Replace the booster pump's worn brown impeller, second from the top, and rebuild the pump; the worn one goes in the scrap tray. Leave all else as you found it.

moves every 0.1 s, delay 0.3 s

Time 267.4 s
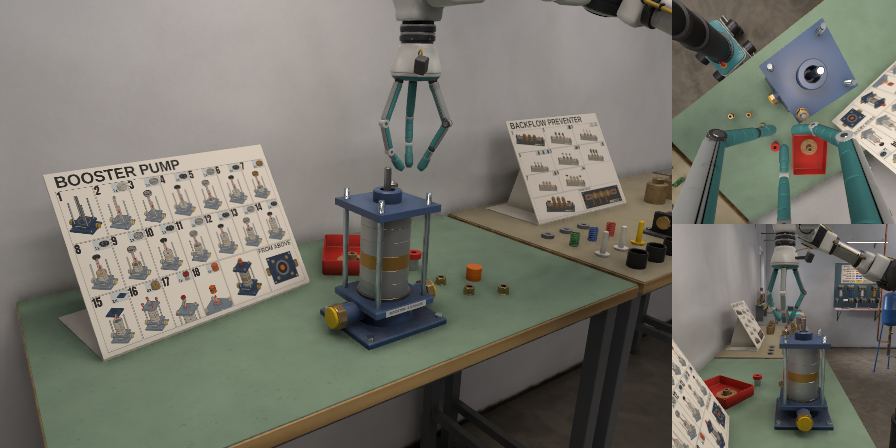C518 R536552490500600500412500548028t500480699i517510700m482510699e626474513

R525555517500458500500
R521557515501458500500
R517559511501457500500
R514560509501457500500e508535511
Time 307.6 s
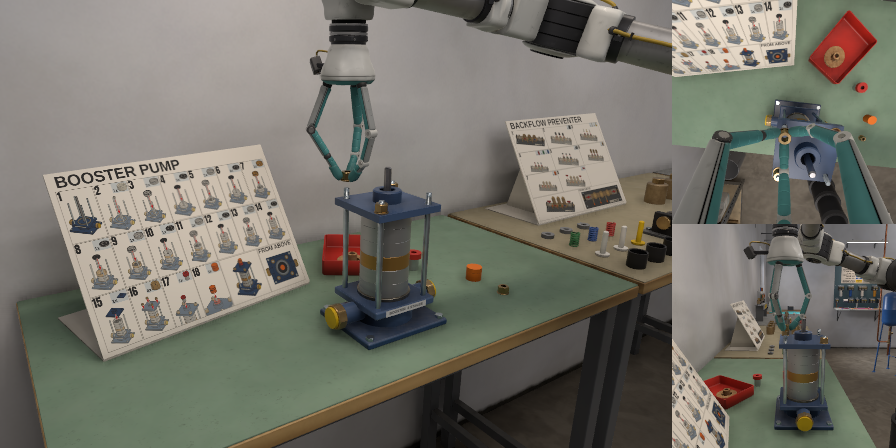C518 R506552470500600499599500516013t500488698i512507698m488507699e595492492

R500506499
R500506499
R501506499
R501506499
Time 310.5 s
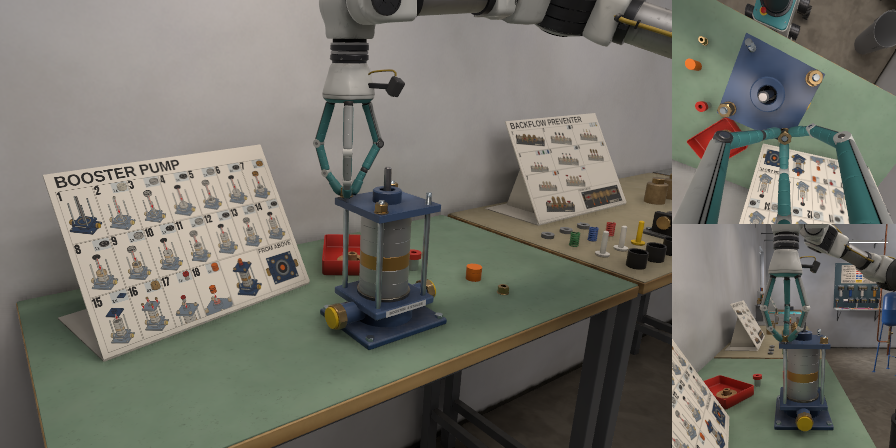C518 R506559470500600500407500462014t500488699i512507698m488507699e597482489

R500499498500576500500e499485484
R500499498500576500500e499492490
R500499498500576500500
R500499499500576500500e498501498
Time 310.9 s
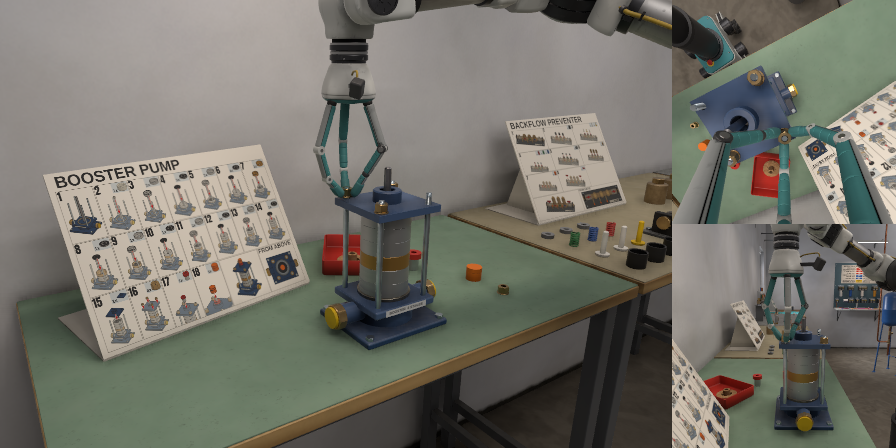C518 R506559470500600500412500548014t500488699i512507698m489507699e597477485

R499499499500576500500e500502499
R499499499500576500500e499504501
R500499499500570500500t500511496i484492493m516489493
R500499499501539500500t500504499i494497498m506496498
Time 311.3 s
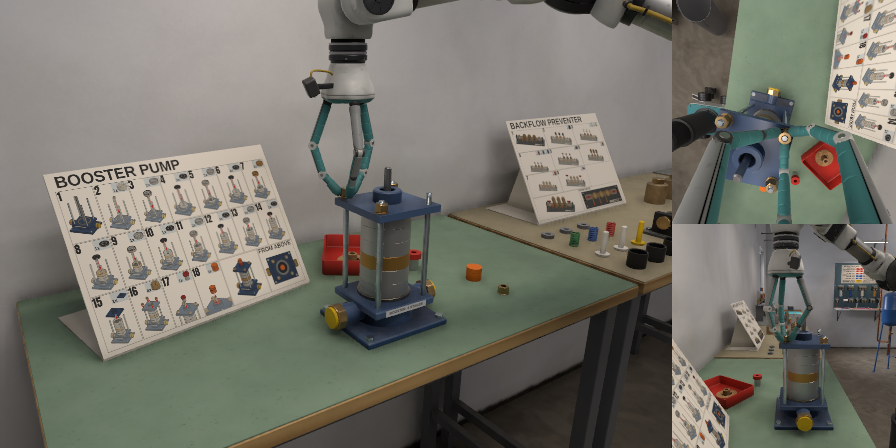C518 R506559470501600500482500598014t500488699i512507698m489507699e597474482

R500499499501502500500t500499500i501500500m500501500
R501499499501466500500t500499500i501501500m499501500
R501499500500444501500t500498500i501501500m499501500e499514513
R501499500500433500500t500498500i502501500m499501500
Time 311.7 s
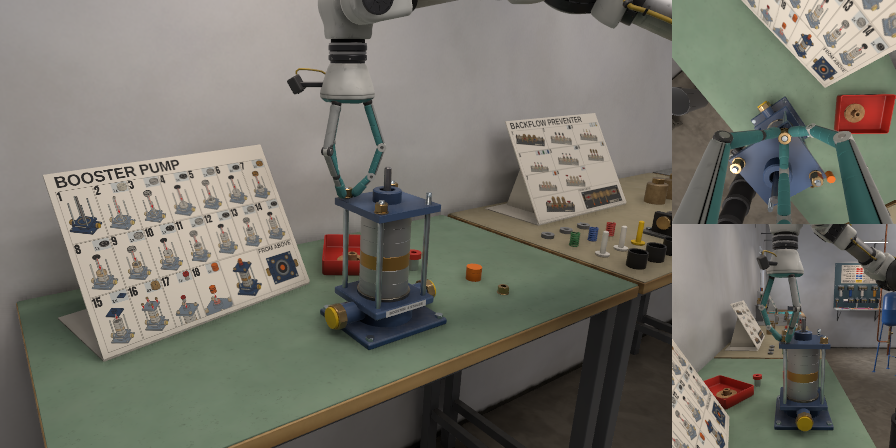C518 R506559470500600499556500583014t500488699i512507698m488507699e596473482

R501499500500430500500t500497500i503501500m498502500e499516511
R501499500500429500500
R501499500500429500500t500498500i501500500e499516510
R501499499500428500500t500498500m499500500
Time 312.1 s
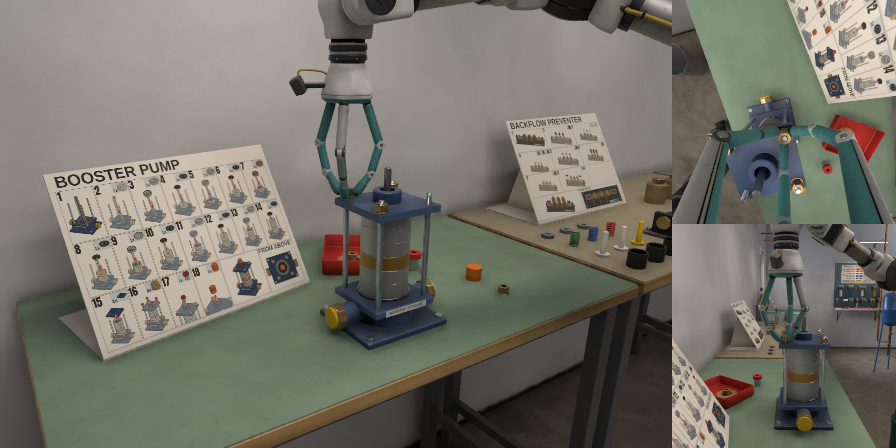C518 R506559470500600500509500600021t500484699i515509699m485508699e597477485

R501499498500429500500t500498500m499500500e498515507
R501499498500429500500
R500499499500429500500i500500501e499513505
R500499499500428500500i501500501
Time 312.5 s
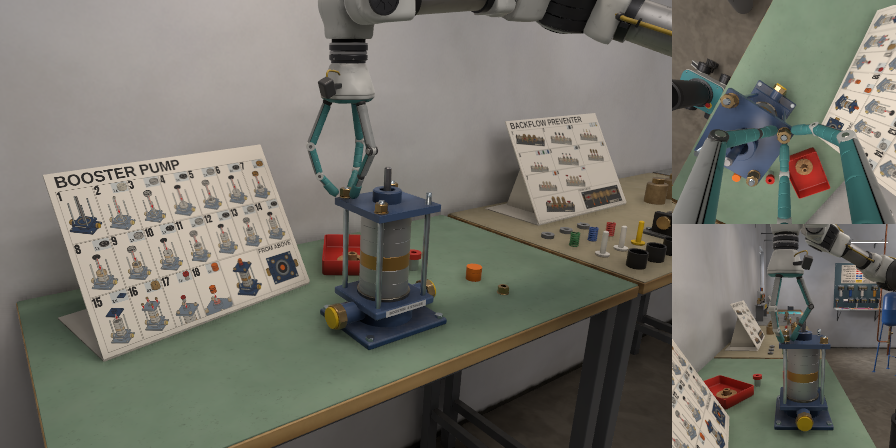C518 R506559470500600500433500574025t500482699i517510699m484510699e596482489

R500499499500428500500e497512503
R500499499500429500500
R501499499500429500500
R501500498500429500500e498513503
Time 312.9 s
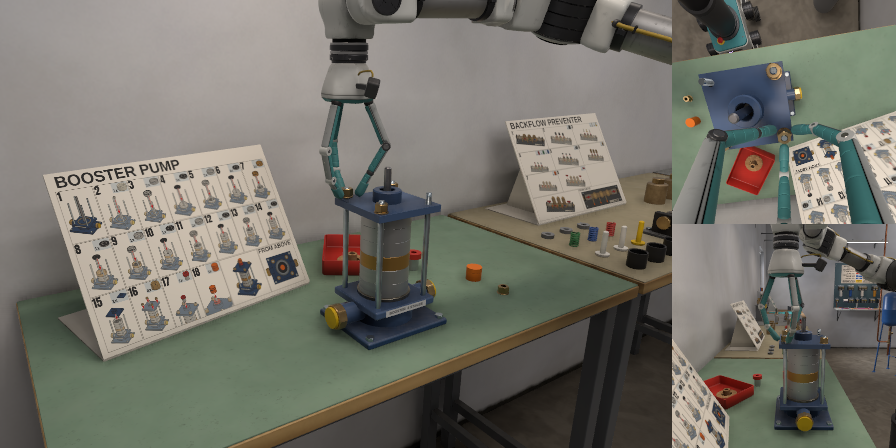C518 R506559470500600500400500500026t500481699i517510700m483510699e596486491

R501500499500428500500
R500499499501428500500e497509500
R500499499500429500500
R501499499500429500500e497508501
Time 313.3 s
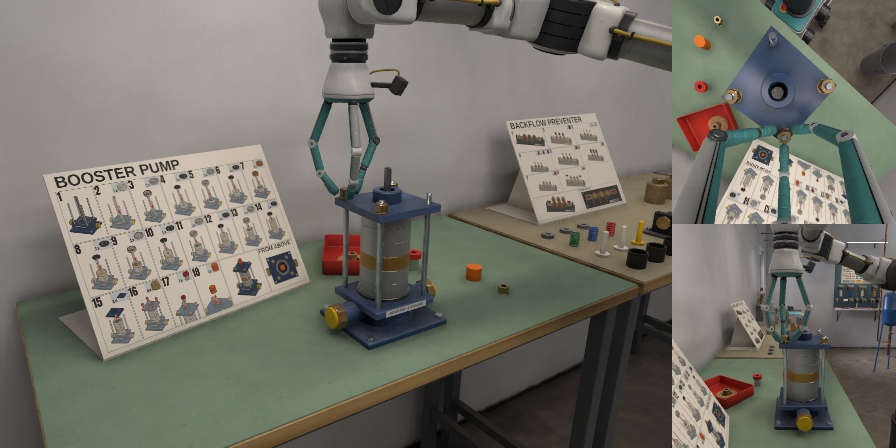C518 R506559470500600500433500426026t500481699i517509700m483510699e596491493

R501499498500429500500
R501499499500428501500e498507501
R500499499500428501500
R500499499500429501500
